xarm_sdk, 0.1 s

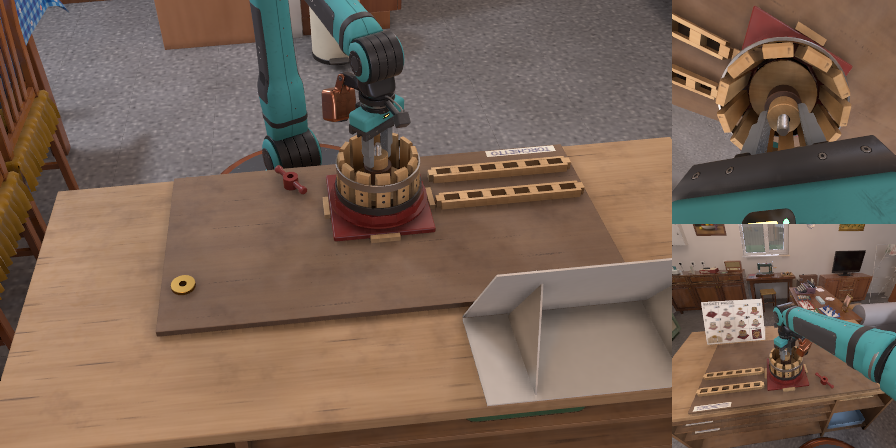R 495 221 145, 0 0 -100, 70 -71 0, 39. Camera 1721 183 1049, -75 -3 -66, 0 100 -4
arm.set_servo_cartesian([494.5, 221.4, 145.3, -180.0, 0.0, 44.8])
arm.set_gripper_position(300)

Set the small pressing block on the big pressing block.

arm.set_servo_cartesian([494.7, 221.6, 143.4, -180.0, 0.1, 44.8])
arm.set_gripper_position(231)
